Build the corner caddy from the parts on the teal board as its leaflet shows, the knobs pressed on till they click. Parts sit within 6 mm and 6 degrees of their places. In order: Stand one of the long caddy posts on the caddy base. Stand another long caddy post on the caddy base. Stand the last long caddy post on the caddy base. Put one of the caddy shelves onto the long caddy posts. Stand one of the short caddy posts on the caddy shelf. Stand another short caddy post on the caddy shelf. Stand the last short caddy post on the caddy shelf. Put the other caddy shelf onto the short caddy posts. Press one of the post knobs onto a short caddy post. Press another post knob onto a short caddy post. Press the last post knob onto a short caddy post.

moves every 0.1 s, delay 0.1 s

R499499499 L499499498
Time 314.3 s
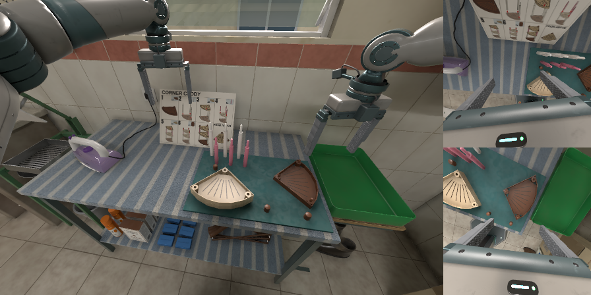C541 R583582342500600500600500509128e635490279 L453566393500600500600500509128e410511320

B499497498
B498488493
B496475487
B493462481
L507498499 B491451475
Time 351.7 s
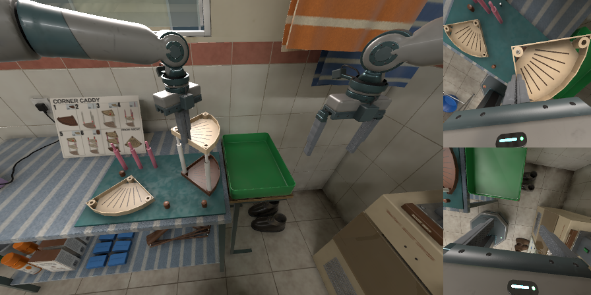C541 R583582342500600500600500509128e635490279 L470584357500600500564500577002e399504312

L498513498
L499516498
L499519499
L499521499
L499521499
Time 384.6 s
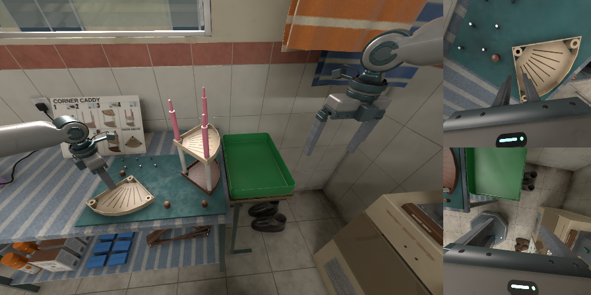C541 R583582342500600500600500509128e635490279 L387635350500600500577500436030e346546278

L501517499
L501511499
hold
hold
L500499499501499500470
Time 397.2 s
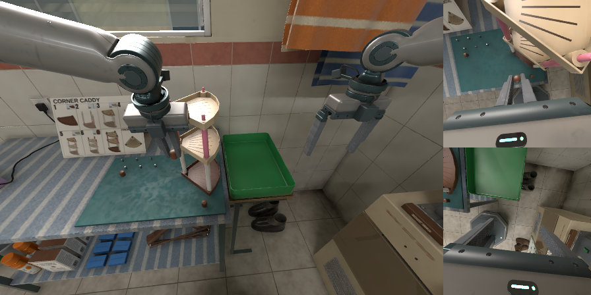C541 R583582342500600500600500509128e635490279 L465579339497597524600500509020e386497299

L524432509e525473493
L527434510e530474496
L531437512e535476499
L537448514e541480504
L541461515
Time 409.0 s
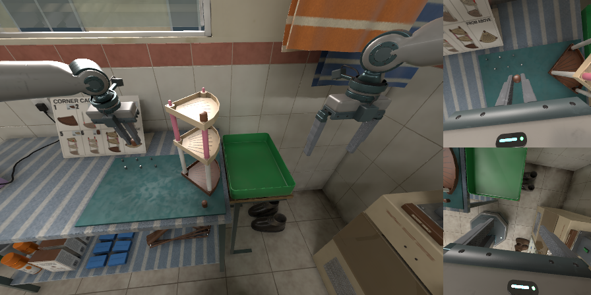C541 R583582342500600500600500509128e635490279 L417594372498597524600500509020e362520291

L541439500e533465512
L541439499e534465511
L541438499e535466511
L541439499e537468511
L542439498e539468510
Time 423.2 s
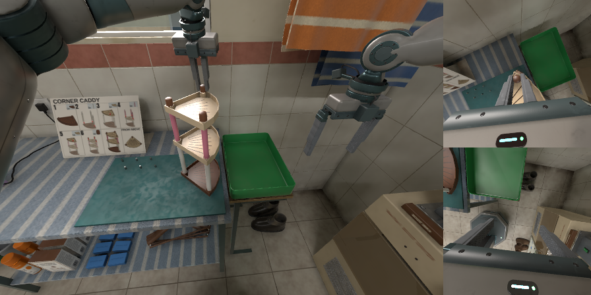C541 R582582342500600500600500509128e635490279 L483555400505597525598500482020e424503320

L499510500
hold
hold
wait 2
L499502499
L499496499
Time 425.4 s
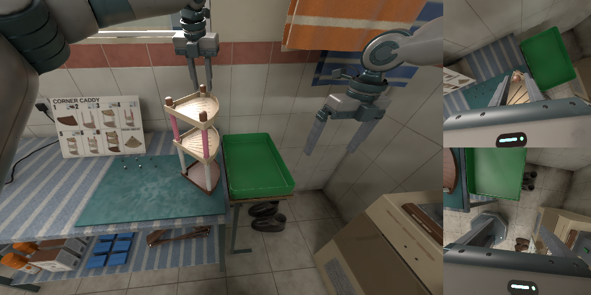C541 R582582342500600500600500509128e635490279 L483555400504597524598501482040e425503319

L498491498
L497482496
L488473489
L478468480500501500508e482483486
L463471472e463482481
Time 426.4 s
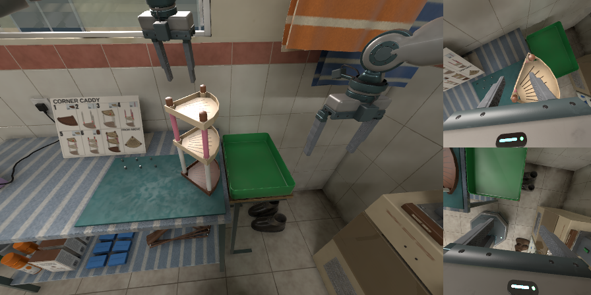C541 R582582342500600500600500509128e635490279 L464543387504597525598501482068e405495309

L439503464e444506470
L439503464e446509469
L440504465e449510468
L444503467e453511468
L453502472
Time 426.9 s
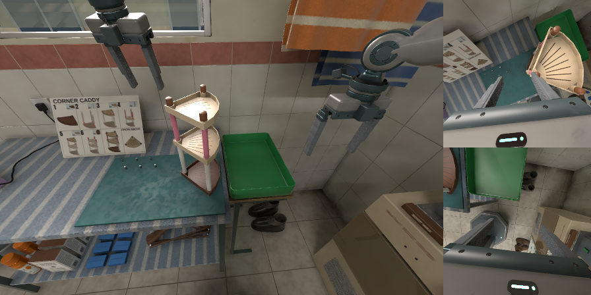C541 R583582342500600500600500509128e635490279 L440544373504597524598501482078e382497295

L464501478
L478500486
hold
hold
hold
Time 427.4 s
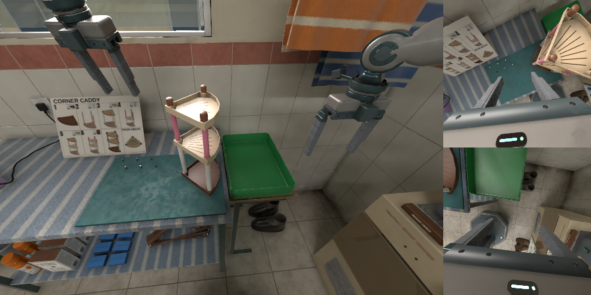C541 R583582342500600500600500509128e635490279 L427545366504597524598500482078e370500287

hold
hold
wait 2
L501499499
hold
hold
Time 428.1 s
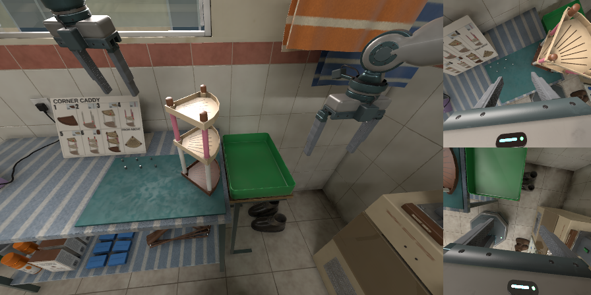C541 R583582342500600500600500509128e635490279 L427545365504597524598501482078e370500287

hold
hold
hold
hold
hold
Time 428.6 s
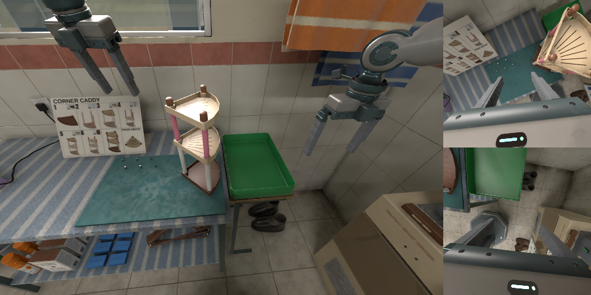C541 R583582342500600500600500509128e635490279 L427545365504597524598501482078e370500287

hold
hold
hold
hold
hold
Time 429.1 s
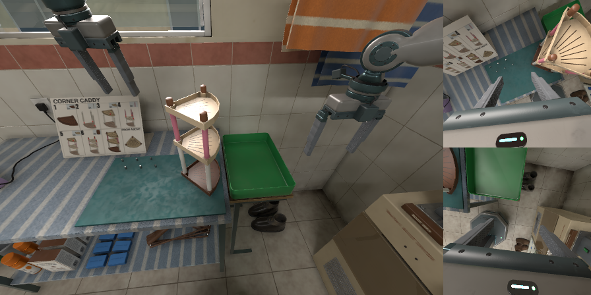C541 R583582342500600500600500509128e635490279 L427545365504597524598501482078e370500287

done
